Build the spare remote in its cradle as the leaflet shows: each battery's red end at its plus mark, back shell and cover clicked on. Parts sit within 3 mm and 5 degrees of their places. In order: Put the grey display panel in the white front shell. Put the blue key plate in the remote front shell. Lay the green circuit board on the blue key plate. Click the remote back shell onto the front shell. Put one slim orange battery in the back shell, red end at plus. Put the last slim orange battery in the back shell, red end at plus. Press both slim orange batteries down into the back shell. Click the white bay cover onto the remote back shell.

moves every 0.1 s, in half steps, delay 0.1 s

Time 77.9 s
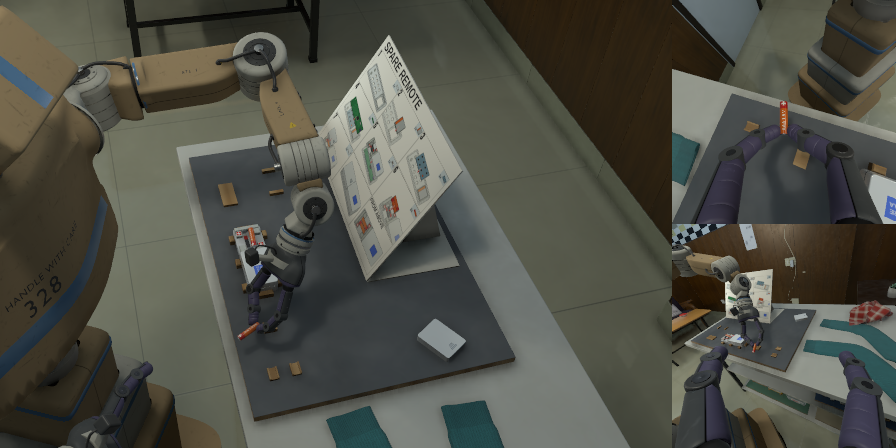C546 R461735386567531568564521427126t500426646i500574647e370737316 L483780459463583458444516581006t500511646i500489647e480703535

L485488562511564484500i500508497e493444460
L485488562511566486500t500495498i500509497e489442457
L485488562510566488500e487444459
L483490560510564488500e488458463
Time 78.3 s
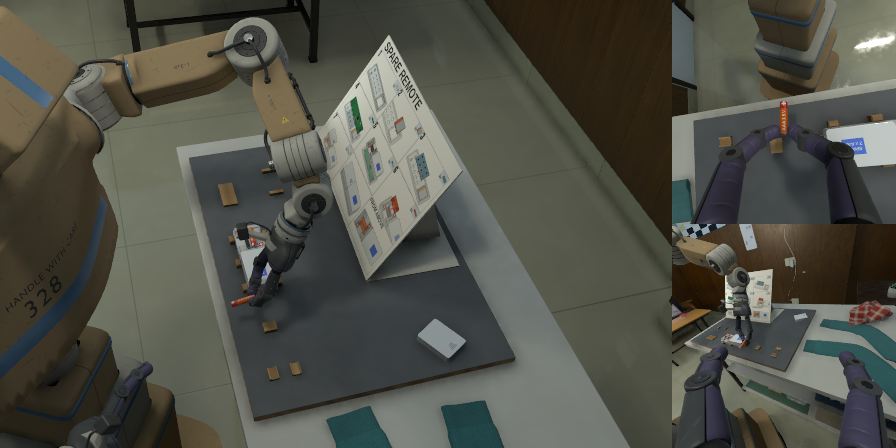C546 R461735386567531568564522427126t500426646i500574647e370737316 L480778472459590483488513598006t500512646i500489647e479691529

L483490558508564487500i500508497e491472470
L483492560510566490500e492478474
L485492558510566490500e492480474
L486494556512566492500
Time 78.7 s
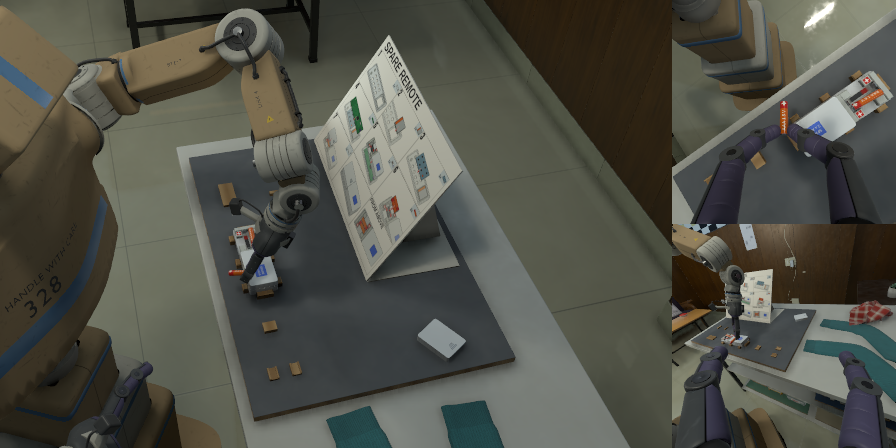C546 R461735386567531568564522427126t500426646i500574647e370737316 L477777485464593506534507594006t500512646i500489647e477684524

L486494556514564492500
L485496558516564491500
L487498559518562491500
L490500557519562493500
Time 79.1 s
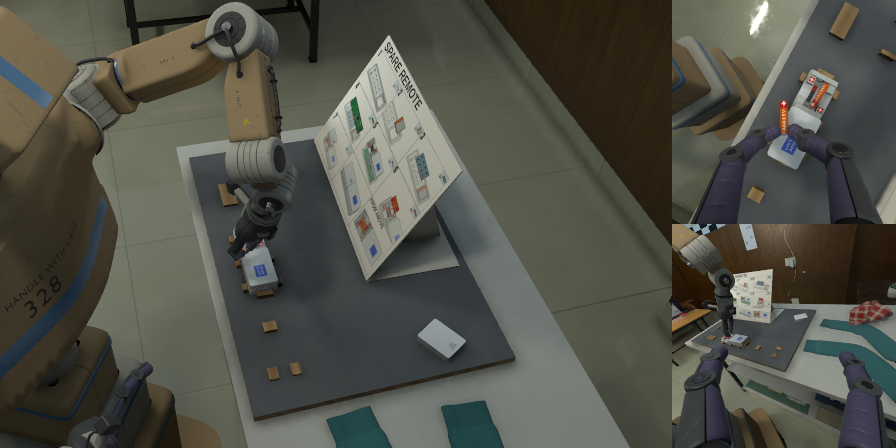C546 R461735386567531568564522427126t500426646i500574647e370737316 L475776497479593529573495569006t500512646i500489647e474678520

L492504554519556493500t500496499i500507498
L496508546519550493500i500507497e491492462
L496512536515536495500e496500467
L498512522511522498500e501508474
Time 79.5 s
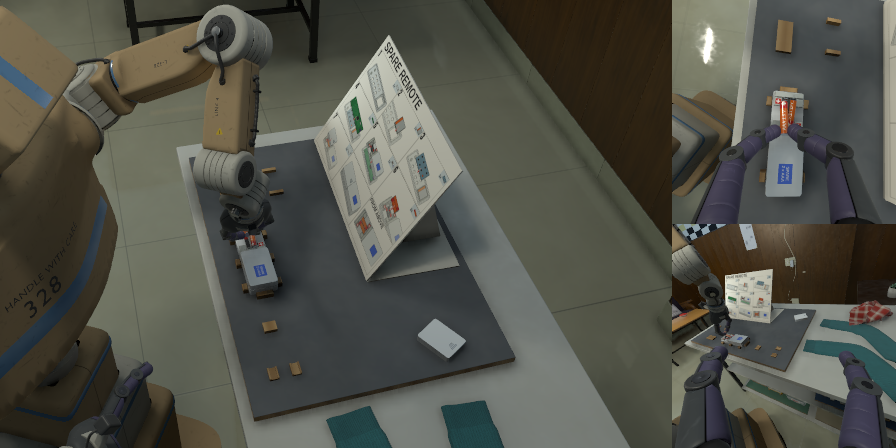C546 R461735386567531568564521427126t500426646i500574647e370737316 L475777507498589546593485535006t500512647i500489647e472675514

L498508512506512499500
hold
hold
hold
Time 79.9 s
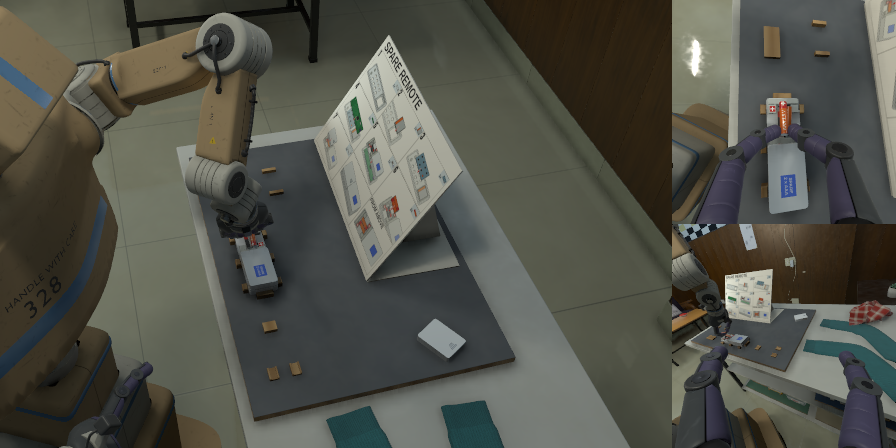C546 R461735386567531568564522427126t500426646i500574647e370737316 L475779509502587549595483527006t500512647i500490647e472676510

hold
L500508498504496501500
L503520496510494502500
L501526496510496502500t500495498i500506498
L498526498
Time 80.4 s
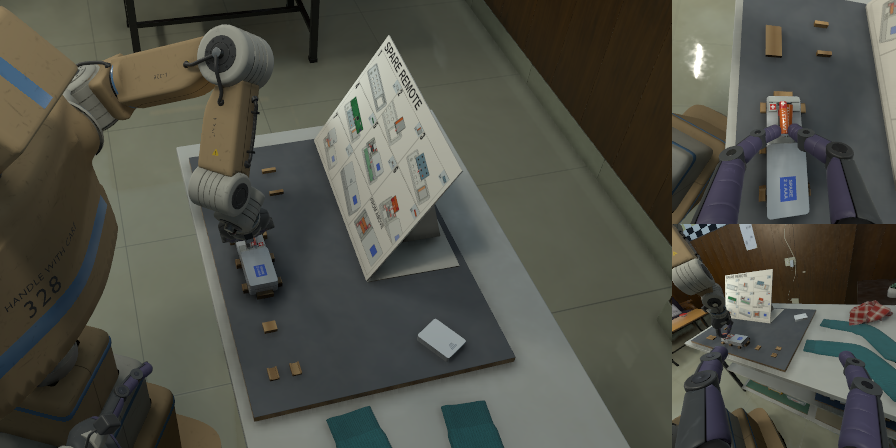C546 R461735386567531568564522427126t500426646i500574647e370737316 L475782509500585553594483529006t500512647i500490647e473679507

L498522502
L497516504500500500500
L500508502
hold
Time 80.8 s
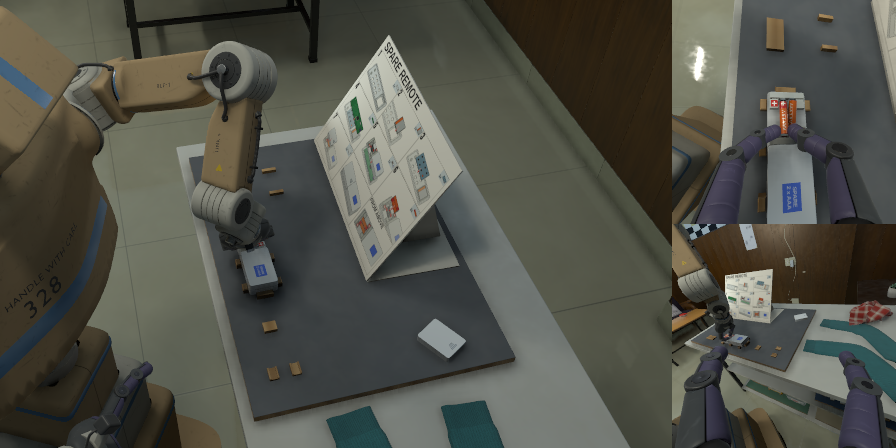C546 R461735386567531568564521427126t500426646i500574647e370737316 L475786509499584554594482529006t500512647i500490647e474684504

L499502504
L499502508
hold
hold
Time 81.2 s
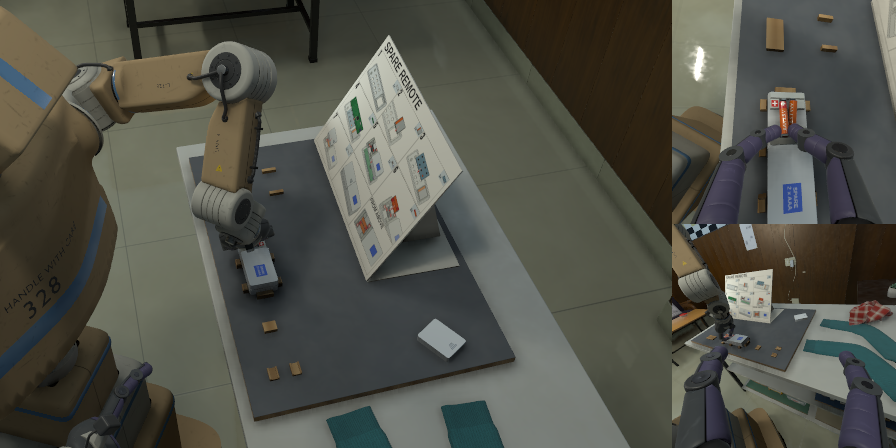C546 R461735385567531568564522427126t500426646i500574647e370737316 L475786509499584554594482529006t500512647i500490646e474684504

Lt500494497
Li500506498
L500498502
hold
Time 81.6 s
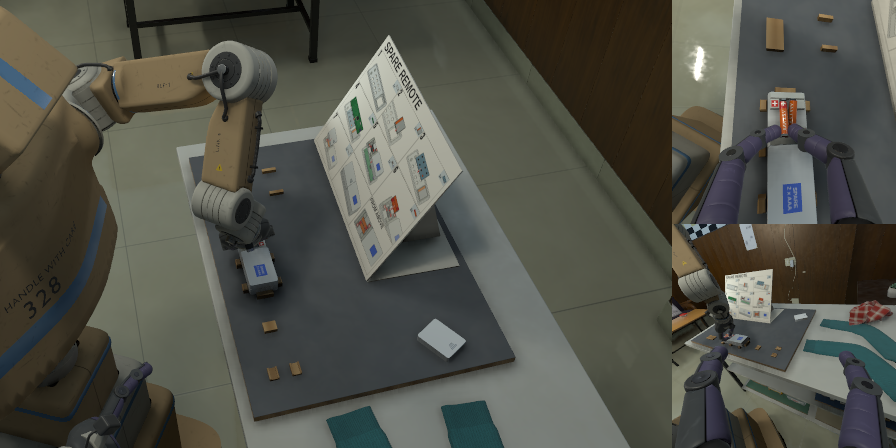C546 R461735386567531568564522427126t500426646i500574647e370737316 L475786509499584554594483529006t500512646i500490646e474684504

hold
hold
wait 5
Lt500497499i500503499
Lt500501500i500499500
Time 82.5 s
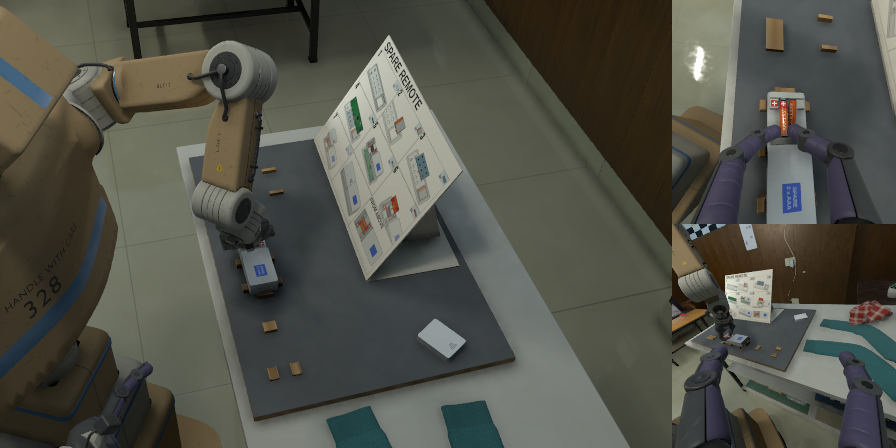C546 R461735386567531568564522427126t500426646i500574647e370737316 L475786509499584554594482529006t500512646i500489647e474684504

Lt500503500i500497500
L498498502t500503500i500496500
hold
hold
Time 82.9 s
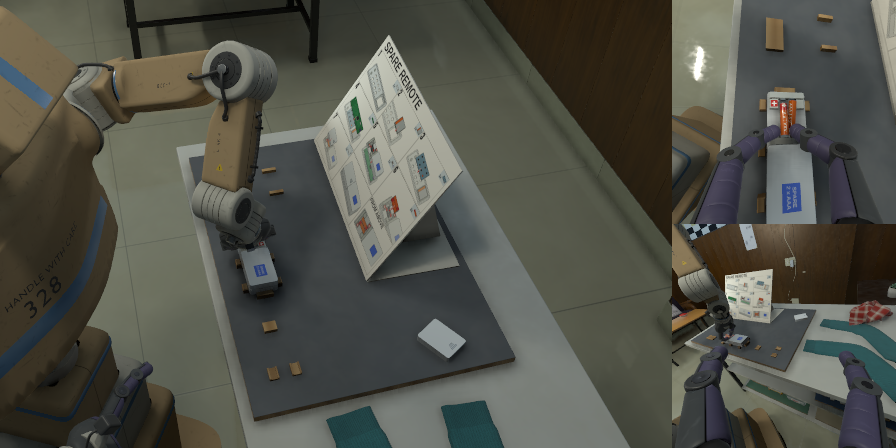C546 R461735386567531568564522427126t500426646i500574647e370737316 L475786509499584554594482529011t500515646i500488646e474684504

L499496504
L499492504i500498501
L499488508497500506500
L500488512495500515500i500499500
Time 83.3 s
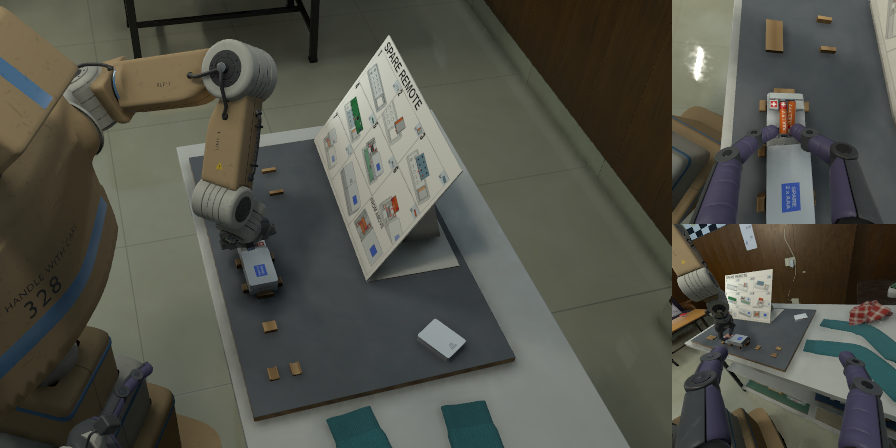C546 R461735386567531568564522427126t500426646i500574647e370737316 L475785509499584554594483529014t500515646i500485647e474683504

L503490515494500521500
L503492517494498523500
L502494513495500517500
L499496506497500508500
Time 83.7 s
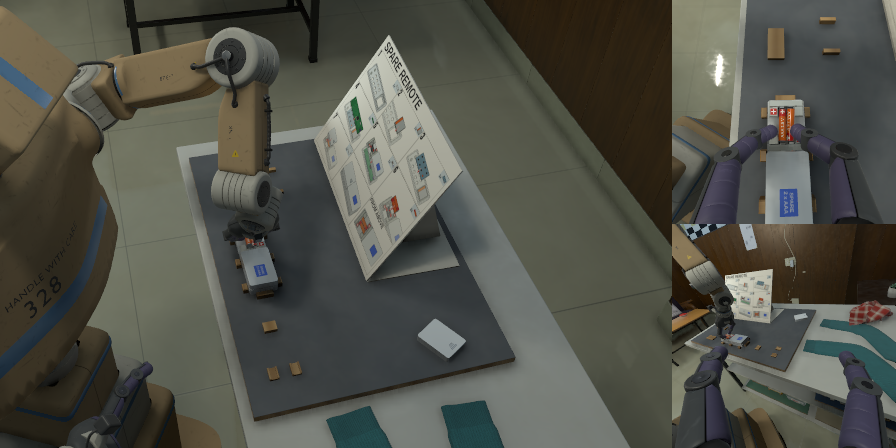C546 R461735386567531568564522427126t500426646i500574647e370737316 L476783512486585550595498530014t500515646i500485647e475682510

hold
hold
L499498504t500498500i500501500
L500498510t500496499i500505499
L501498516t500488495i500517493
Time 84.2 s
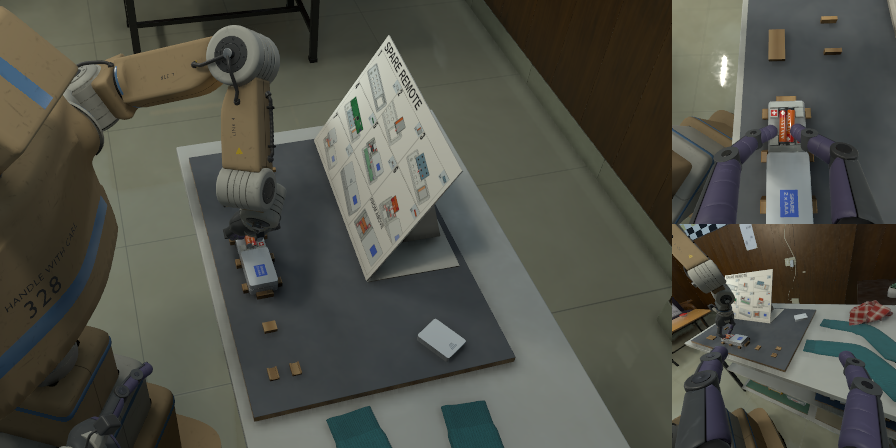C546 R461735386567531568564522427126t500426646i500574647e370737316 L476783512485585550596500530014t500515646i500485647e475682512

L499504514t500496498i500506498
L499510508t500489495i500516492
L498514502t500502502i500498502
L498512500t500499500i500503500
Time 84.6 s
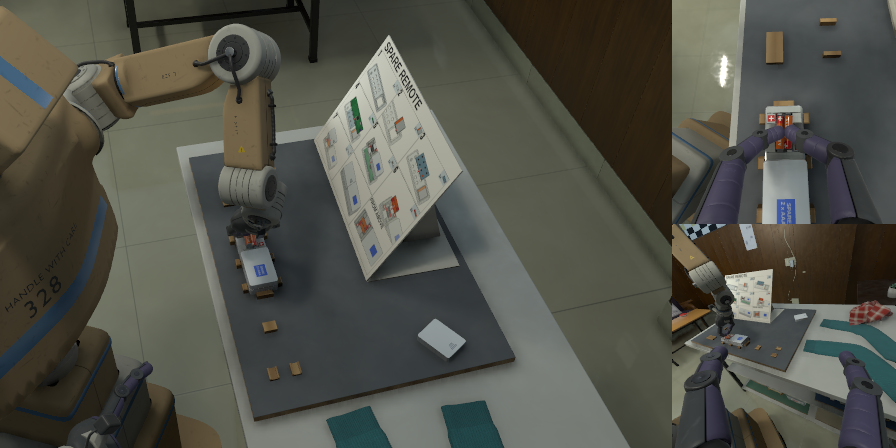C546 R461735386567531568564521427126t500426646i500574647e370737316 L476784514485585550596500530000t500508643i500494643e476683513

L500512502t500502501i500498501
L498514502t500503501i500493503
L497512504t500503502e509522506
L497510504i500491504e510522512
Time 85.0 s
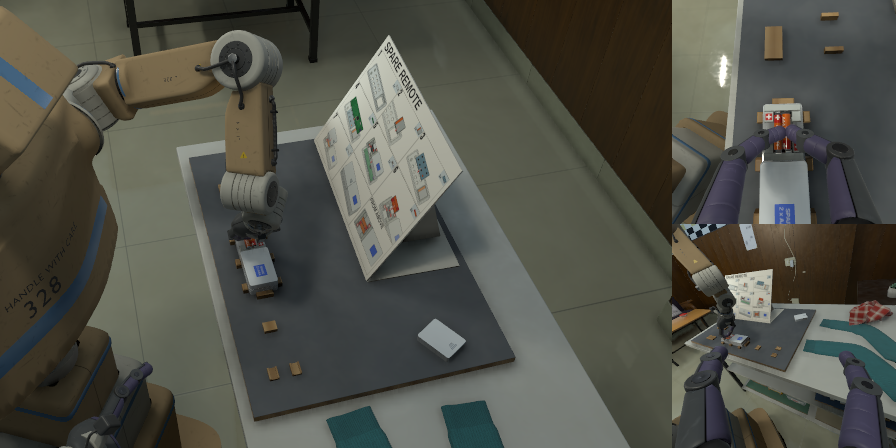C546 R461735386567531568564522427126t500426646i500574647e370737316 L476787514485585550595500530000t500510645i500496643e476685512

L497510508i500489506
L496510509i500488506
L497510506i500486507
L498508500i500484508
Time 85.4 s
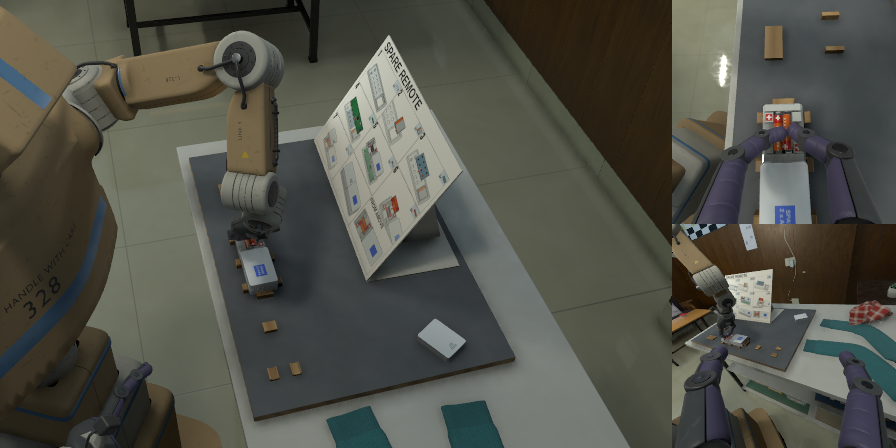C546 R461735385567531568564522427126t500426646i500574647e370737316 L476787514485585550596500530000t500512646i500496642e477686515

L499508494i500483509
L499510492i500481509
L496508497i500480508
L493504503i500478508
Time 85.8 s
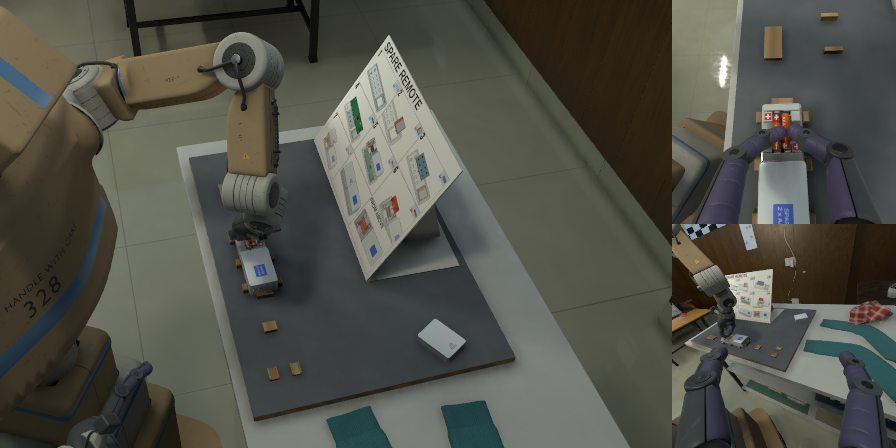C546 R461735386567531568564521427126t500426646i500574647e370737316 L477787514485585550595500530000t500512646i500496644e477687513

L493494505i500477508
L493484505i500476507
L493480503i500477506
L493482503i500488502
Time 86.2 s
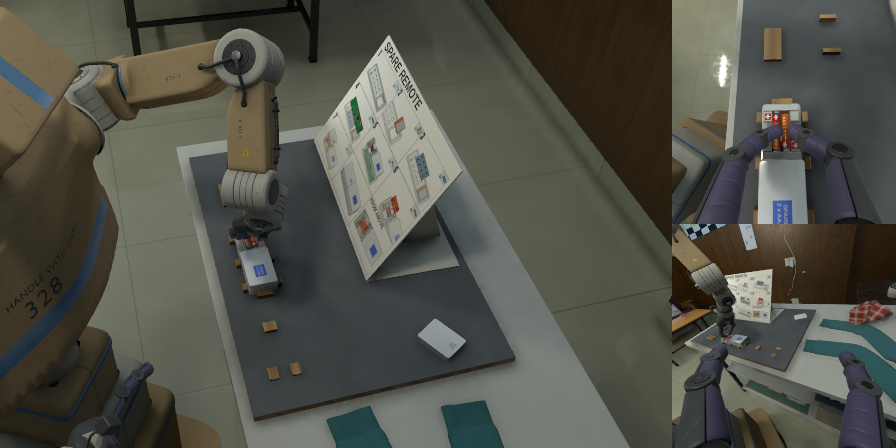C546 R461735386567531568564522427126t500426646i500574647e370737316 L476785514485585550596500530009t500512646i500486649e477685515

L498486502i500509497
Li500515495
hold
Li500507497
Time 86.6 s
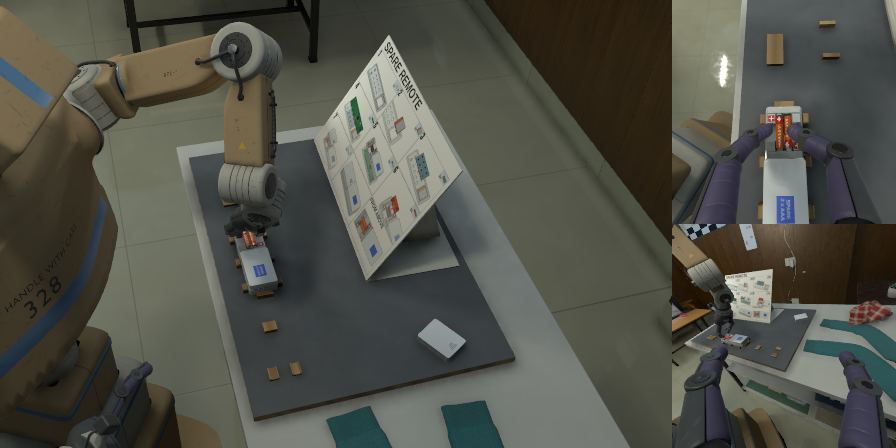C546 R461735386567531568564522427126t500426646i500574647e370737316 L476783514485585550596500530013t500512646i500482649e476683515

hold
hold
L519488493497484493500t500511500i500489500
L544478481495468485500t500523500i500477500
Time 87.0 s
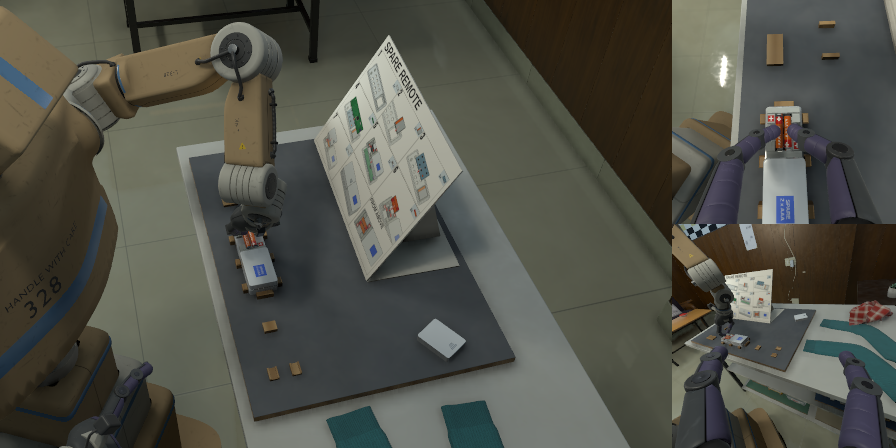C546 R461735386567531568564522427126t500426646i500574647e370737316 L476782514485585550595500530007t500512646i500488647e476683515

L564470471492452478500t500528500i500472500
L571468466490442476500
L571466464490438474500
L570470464490438474500
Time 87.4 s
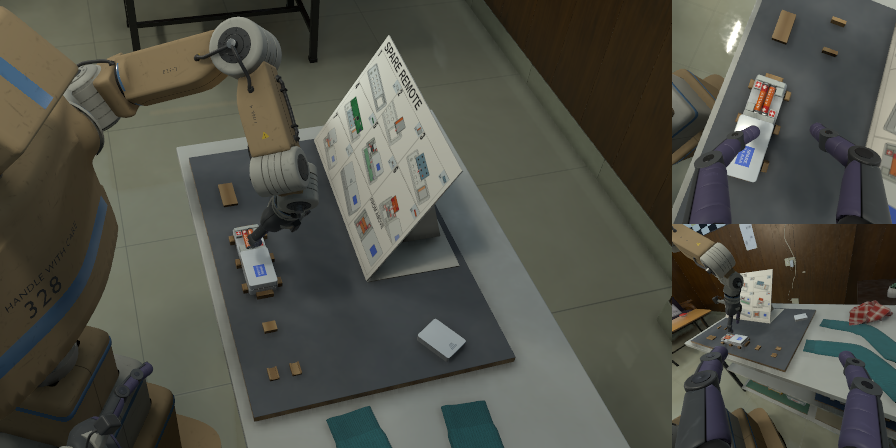C546 R461735386567531568564522427126t500426646i500574647e370737316 L490776507482591538577489563062t500540647i500462647e476682516

L568472463492438476500
L565474465492438478500
L563476465490436478500e501508474
L561480466489434480500e499506473
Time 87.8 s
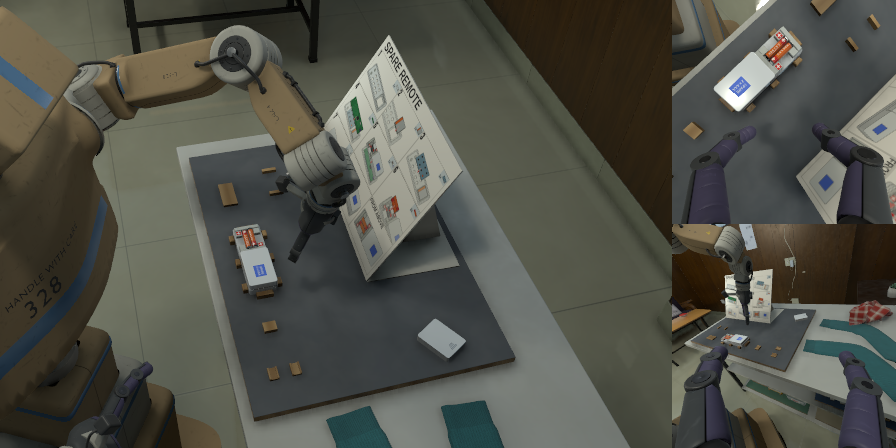C546 R461735386567531568564522427126t500426646i500574647e370737316 L505771498483596524538484591065t500541646i500459647e476684513

L559482468489436480500
L559482468489436482500
L554486469487436483500
L552488471487434483500e504522480
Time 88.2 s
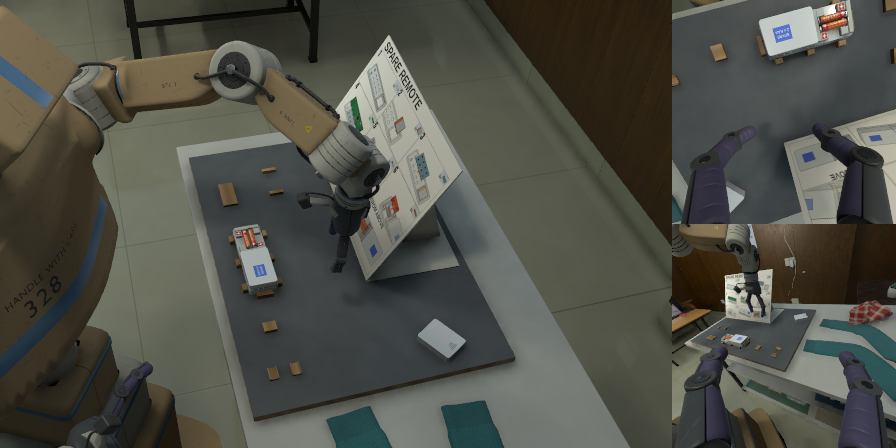C546 R461735386567531568564522427126t500426646i500574647e370737316 L517768490487599510491489599066t500541646i500459647e476686508

L552488471487434483500e503520484
L550490470484434485500e504524487
L548492472482436487500e507522497
L545496474480436488500e508522503
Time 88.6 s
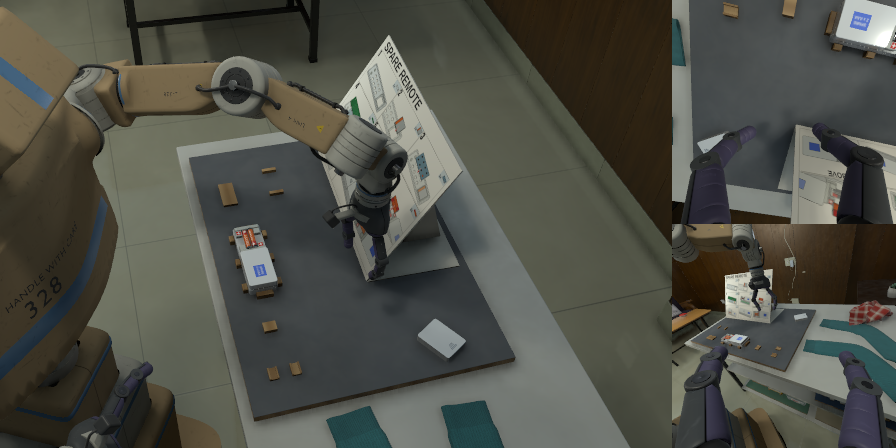C546 R461735386567531568564521427126t500426646i500574647e370737316 L529766483496600496445502583066t500541646i500459647e477691504

L543498473480436488500
L543498475477436490500
L543502477475436489500e511518528
L541504477473438491500
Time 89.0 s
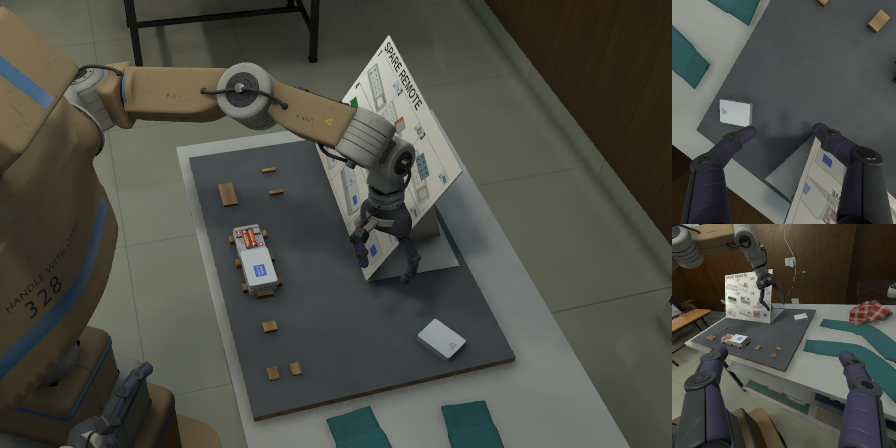C546 R461735386567531568564522427126t500426646i500574647e370737316 L539766476509598482414516548066t500542646i500459647e479695505

L537506476469440490500
L536508478467440492500
L536510480463440491500
L534514480463444493500
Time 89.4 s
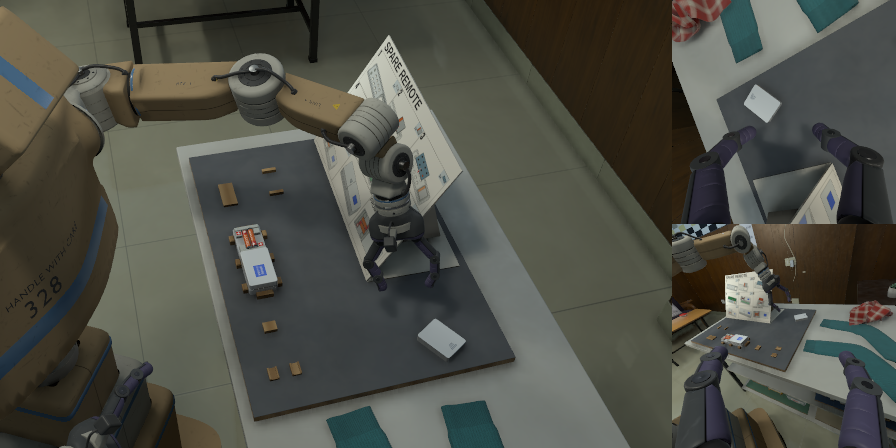C546 R461735386567531568564522427126t500426646i500574647e370737316 L548768471524592469404527503066t500542646i500459647e481699515

L534516482458444495500
L531518483456448494500
L529526485450450495500
L525530484448454495500e490600547
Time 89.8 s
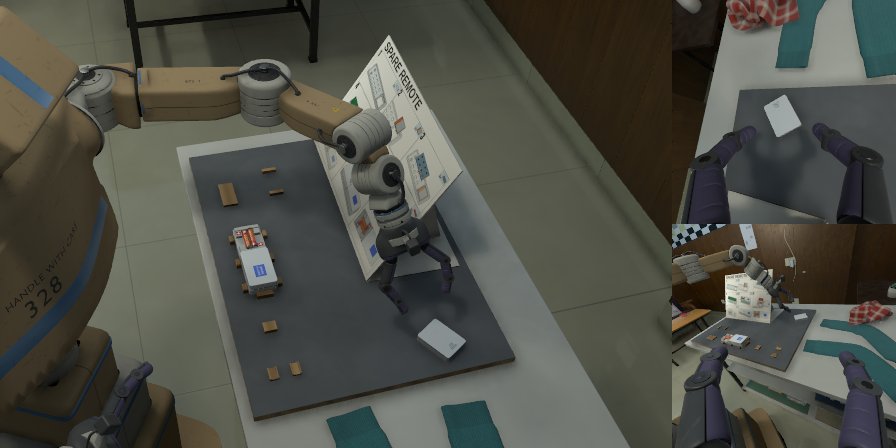C546 R461735386567531568564522427126t500426646i500574647e370737316 L556772466542580457413524458066t500542646i500459647e482711528

L523536488448460497500e479612539
L519538495454466496500e475606526
L513532498464476496500e475584514
L506528499476486496500e479562504
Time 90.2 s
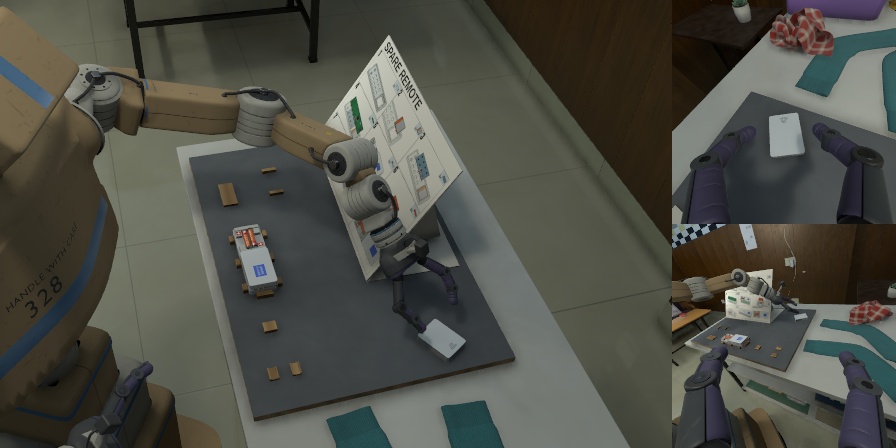C546 R461735386567531568564522427126t500426646i500574647e370737316 L561779464557563447429505430066t500542646i500459647e479731536

L502516500486494498500e488536498
hold
hold
L496496499
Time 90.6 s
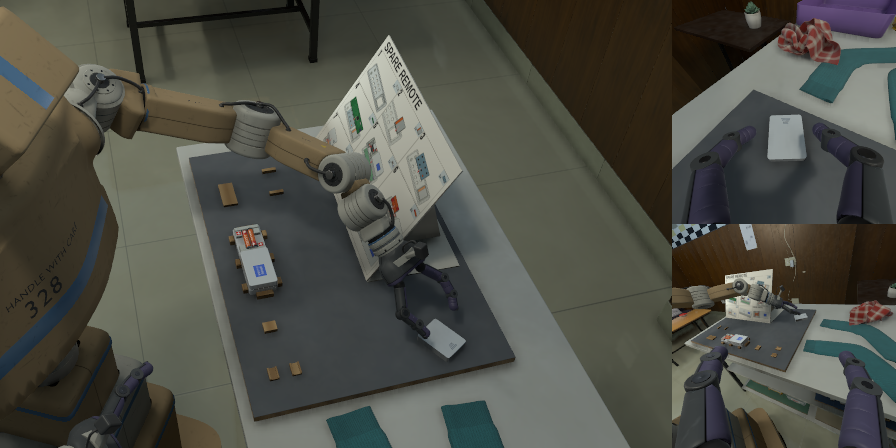C546 R461735386567531568564521427126t500426646i500574647e370737316 L562782464560558445432500426066t500542646i500459647e476739537

hold
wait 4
L496498499
hold
hold
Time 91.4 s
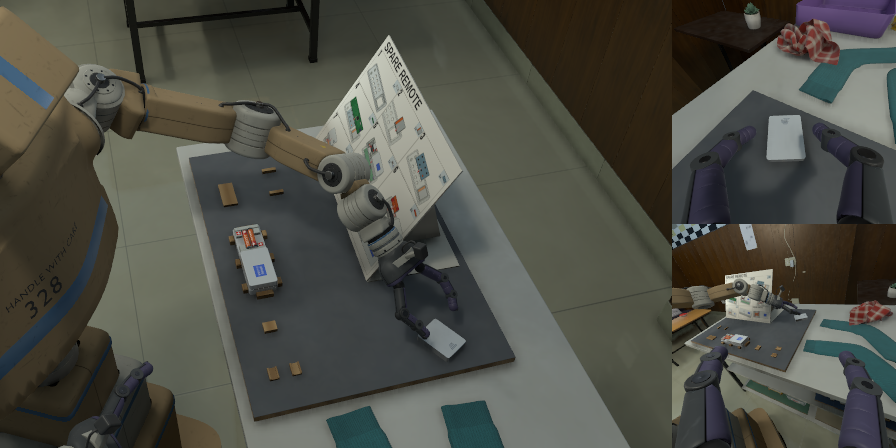C546 R461735386567531568564522427126t500426646i500574647e370737316 L562782464560558444432500427066t500542646i500459647e476739537

hold
L505512495
L513526486500500498500
L510536488
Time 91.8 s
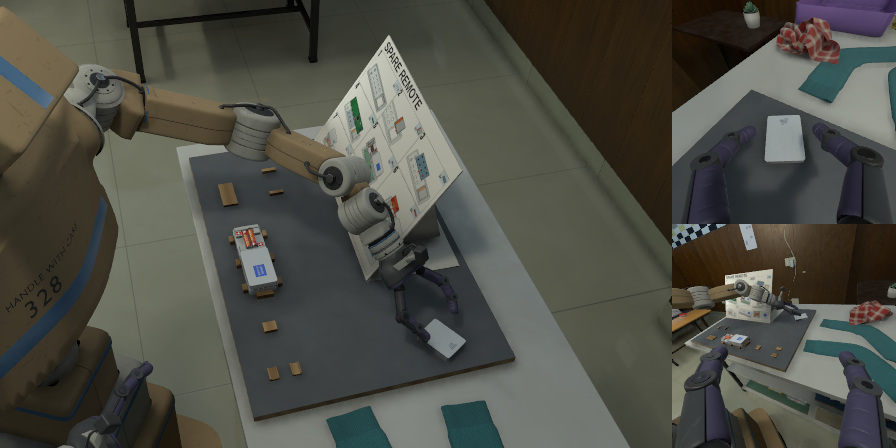C546 R461735386567531568564521427126t500426646i500574647e370737316 L563784462560558444432500427066t500542646i500459647e476739536

L503538494
L498532500
L497522504
hold
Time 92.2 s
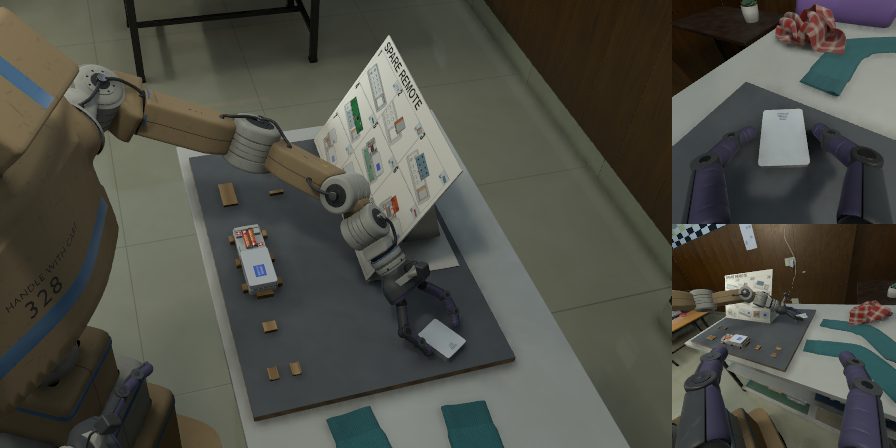C546 R461735386567531568564521427126t500426646i500574647e370737316 L564791461560557444432500427066t500542646i500459647e476742531

L498502502
hold
hold
Lt500495500i500505500
hold
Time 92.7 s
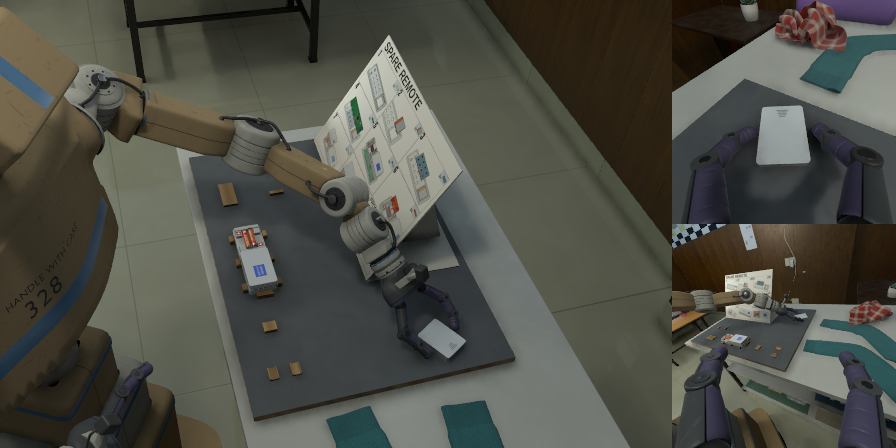C546 R461735386567531568564522427126t500426646i500574647e370737316 L564793461560557445432500427066t500541646i500459647e475743531

Lt500495500i500505500
Lt500495500i500505500
Lt500495500i500505500
Lt500494500i500505500
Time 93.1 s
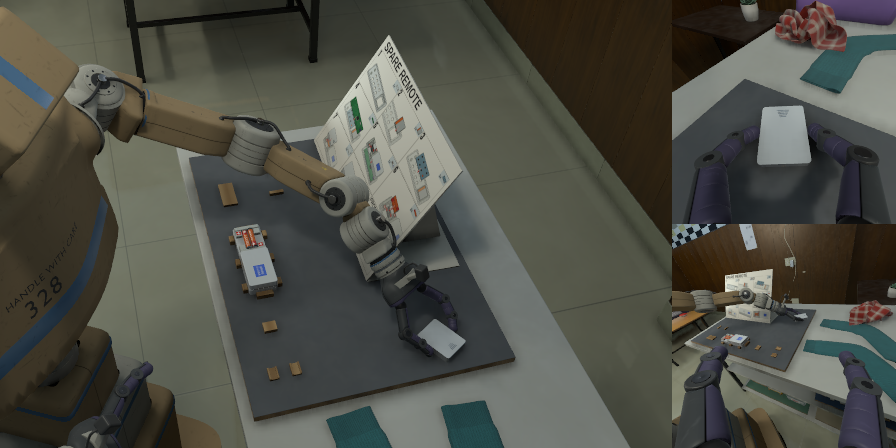C546 R461735386567531568564522427126t500426646i500574647e370737316 L564793461560557445432500427053t500535647i500465647e475743531

Lt500498500i500502500
Lt500489497i500517496
Lt500479493i500532490
Lt500472490i500541484
hold
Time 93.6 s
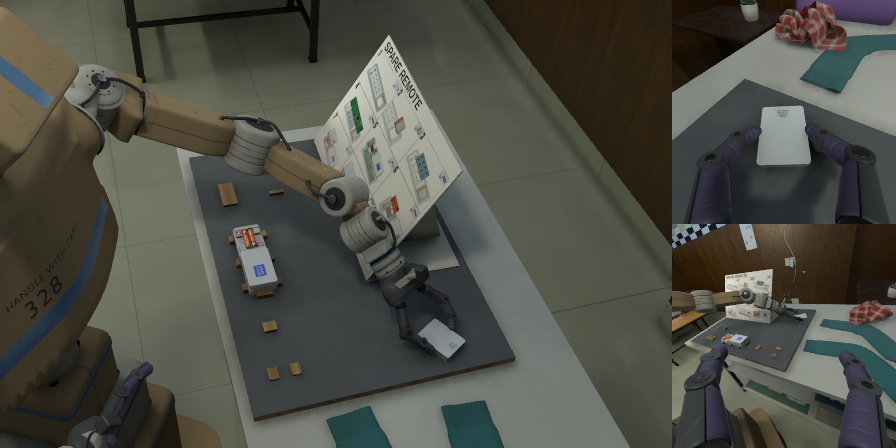C546 R461735386567531568564522427126t500426646i500574647e370737316 L564793461560557445432500427048t500531646i500467646e475743531

Lt500472490i500541483
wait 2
L489466502497502504500
L475436506494506509500
L445422512489516518500e501480541
L415428519485524526500e493488550
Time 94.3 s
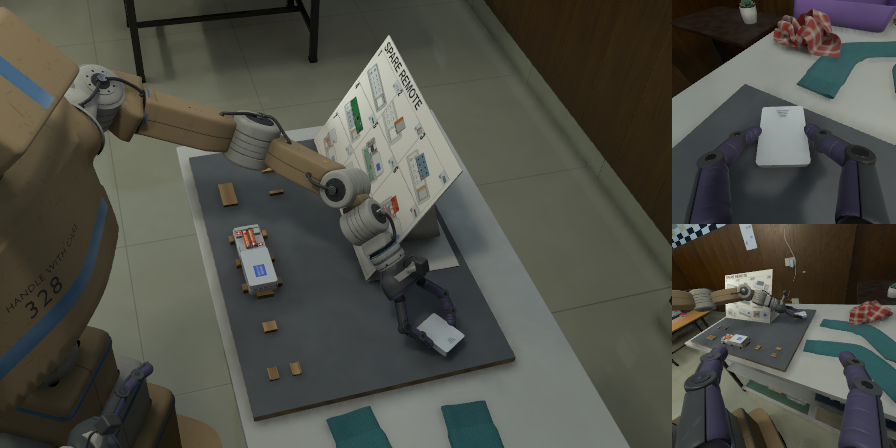C546 R461735386567531568564522427126t500426646i500574647e370737316 L562787461558558443431497428047t500531646i500467646e476741534

L393444532483530525500
L385464540484530521500
L386482549487528516500
L387492555490526510500
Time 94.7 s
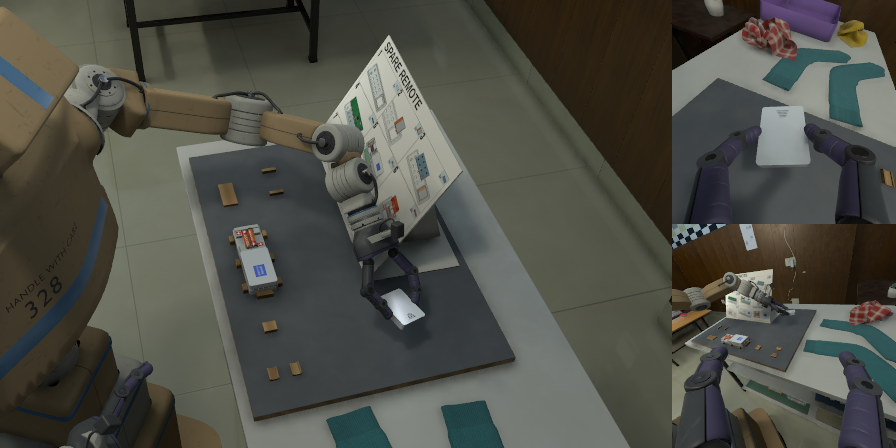C546 R461735386567531568564522427126t500426646i500574647e370737316 L542776466537558428421479442047t500531646i500467646e471741548

L385498561493524503500
L388502567494522497500
L390504572497520493500
L391506576499518492500
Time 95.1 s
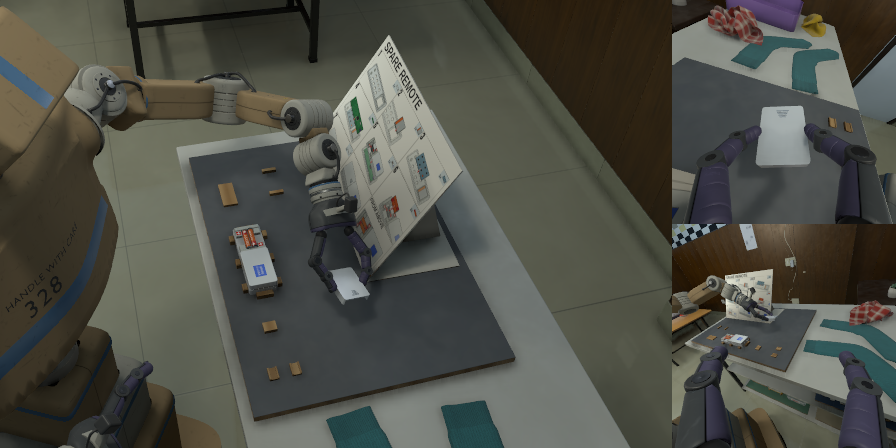C546 R461735386567531568564522427126t500426646i500574647e370737316 L519775479524556420414475456047t500531646i500467646e458743566

L396508579502514488500e406442591
L400510584504514487500e403404588
L399510586505512483500e416342574
L400512582505514483500e450302540
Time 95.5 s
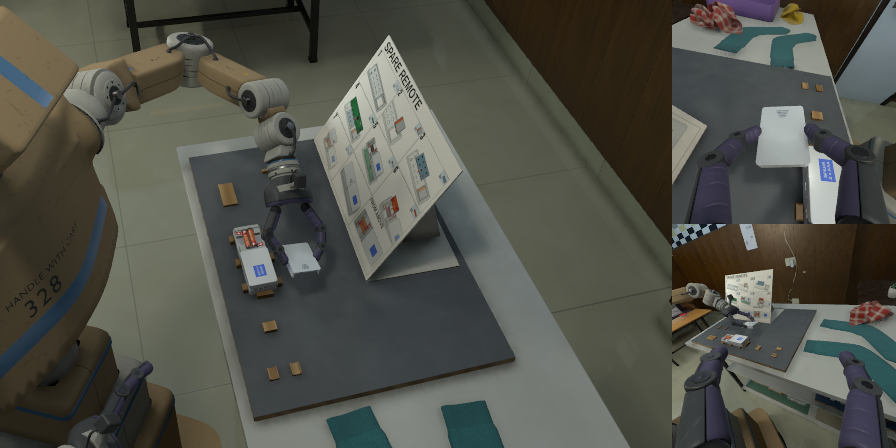C546 R461735386567531568565521427126t500426646i500574647e370737316 L498777495521555419408483464047t500531646i500467646e438732585

L407512575507512483500
L424510574507508483500
L445512557504504489500
L465512538501504492500
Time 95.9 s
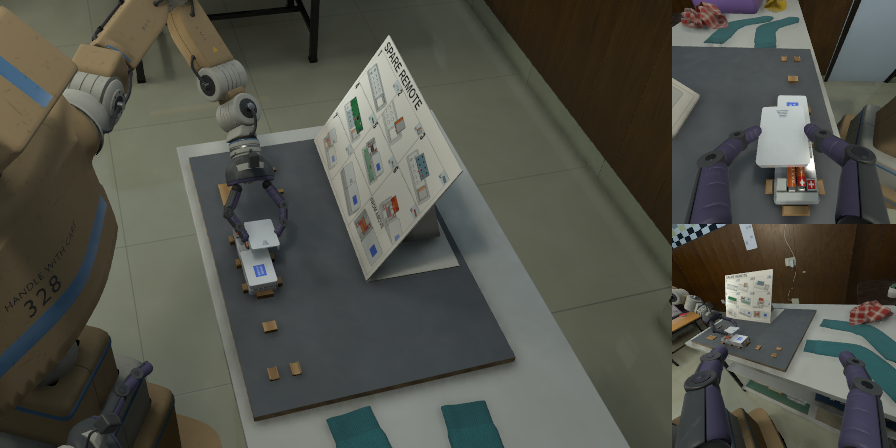C546 R461735386567531568564522427126t500426646i500574647e370737316 L479780511522557421405496470047t500531646i500467646e432697589

L483508517501502496500
hold
L498500502
hold
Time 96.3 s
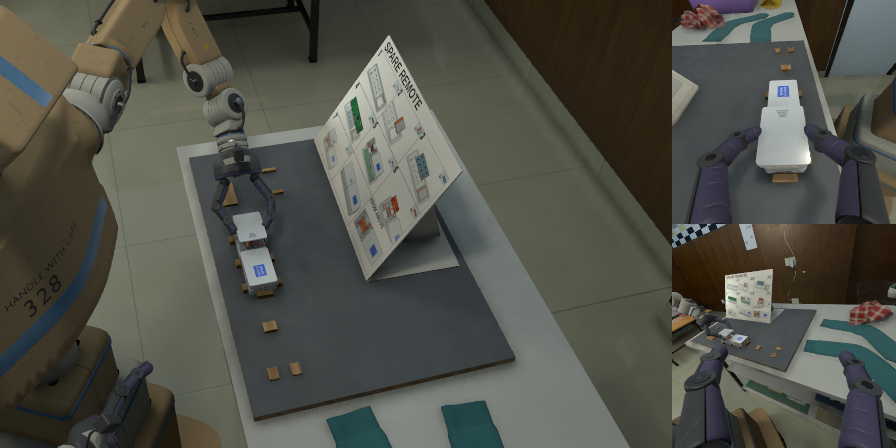C546 R461735386567531568564521427126t500426646i500574647e370737316 L475782516523557421404500472047t500531646i500467646e431694588

hold
L498496500
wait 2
L500506500498500510500
L502516500495500517500
L502518500496500513500
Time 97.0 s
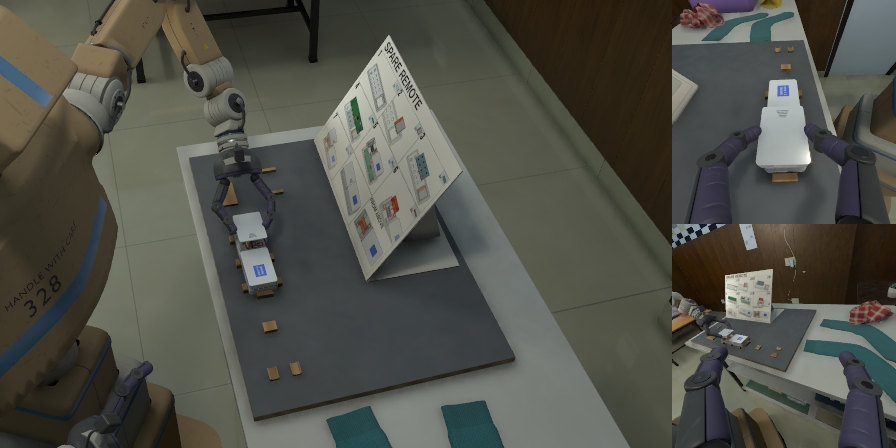C546 R461735386567531568564521427126t500426646i500574647e370737316 L475783516522557421404498472047t500531646i500467646e431694589

L500512500499500506500
L498510500
L498508500
L496504499
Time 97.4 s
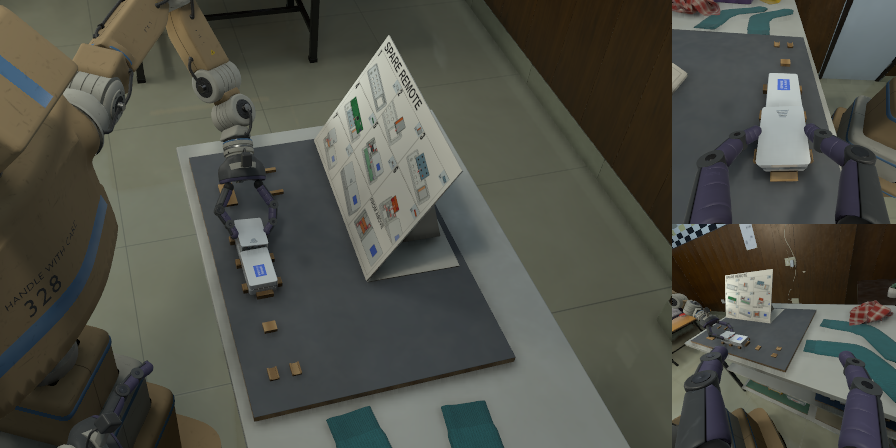C546 R461735386567531568564521427126t500426646i500574647e370737316 L475786516518557420405490472047t500531646i500467646e432699589

L492500499500500498500
L492500499504500491500
L492502499505500483500
L496502499504500487500
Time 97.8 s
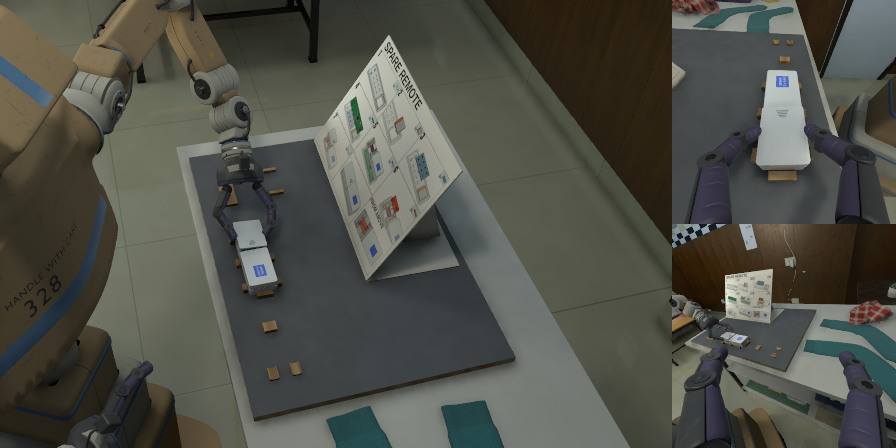C546 R461735386567531568564521427126t500426646i500574647e370737316 L475787516520558421404493472047t500531646i500467646e432699589

L498502498
hold
hold
hold
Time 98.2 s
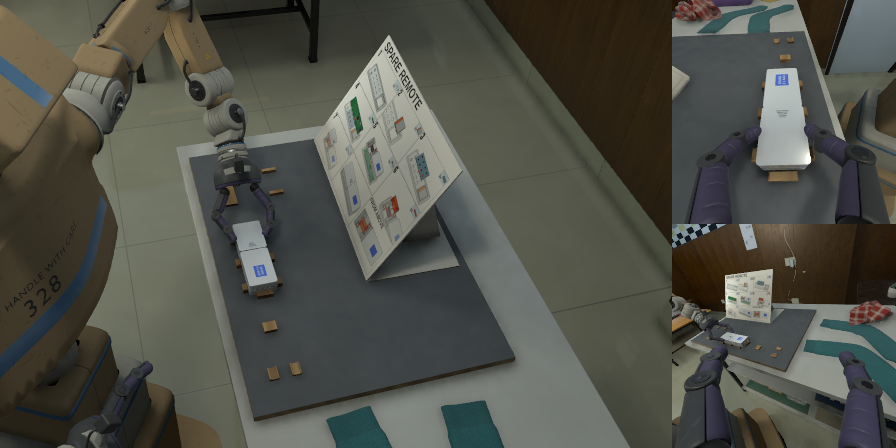C546 R461735386567531568564521427126t500426646i500574647e370737316 L475788516523558422404500472047t500531646i500467646e431700590

L498502500
L498506500
L498510500
L498514500
L498518502
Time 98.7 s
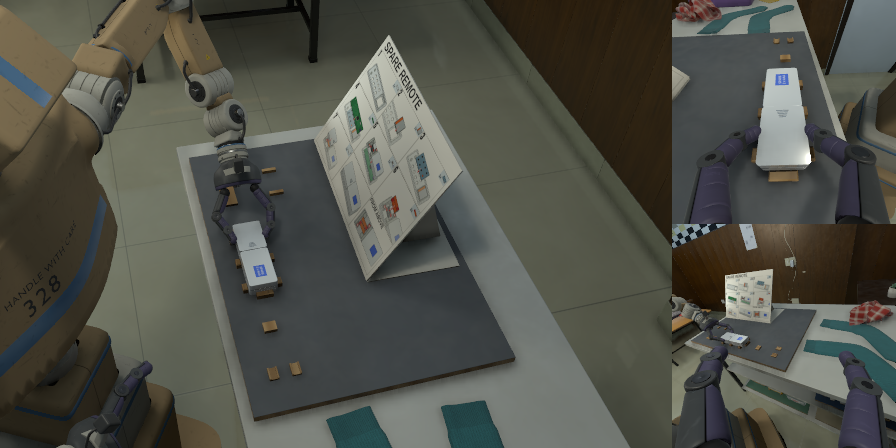C546 R461735386567531568564521427126t500426646i500574647e370737316 L475788516523557421404500472047t500531646i500467646e431700590

L498522502
hold
hold
hold
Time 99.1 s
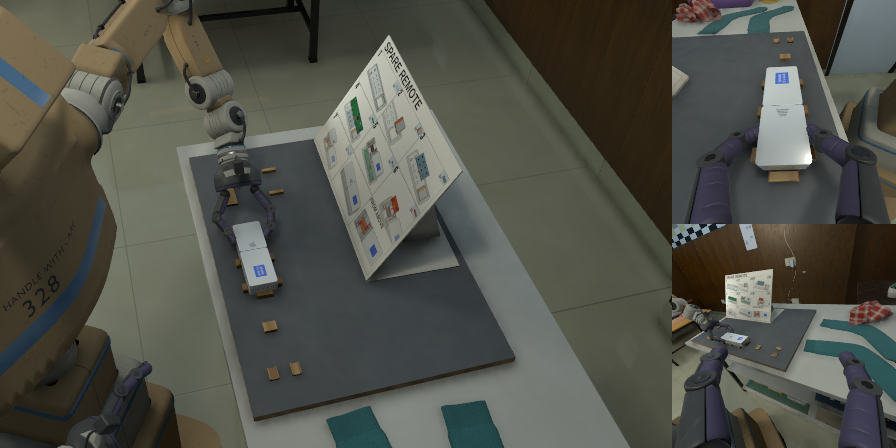C546 R461735386567531568564521427126t500426646i500574647e370737316 L475789516523557421404500472047t500531645i500468646e432702590

L498510502t500484496i500524494
L498504502t500499500i500503500
L498502500t500502500i500498500
L498496500t500504500i500497500
L496472499t500509500i500492500
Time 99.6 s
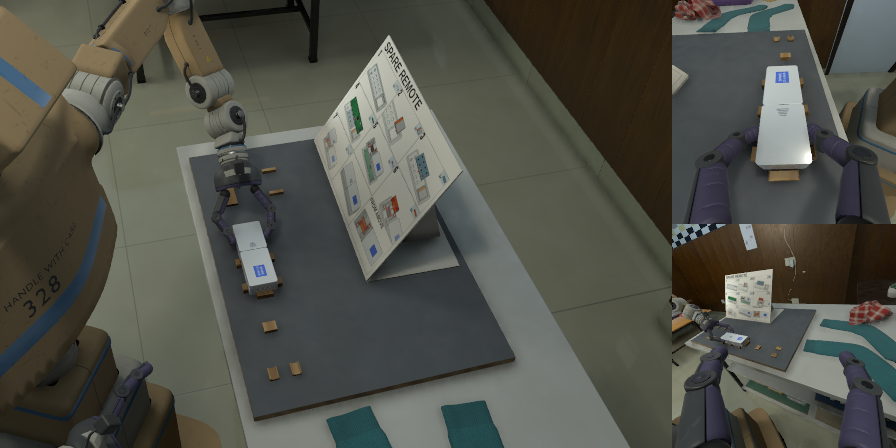C546 R461735386567531568564522427126t500426646i500574647e370737316 L475790516523558422404500472051t500533646i500466646e432702590

L494446499t500510500i500491500
L491418496t500507500i500494500
L485396493t500502500
L475396491498500500500
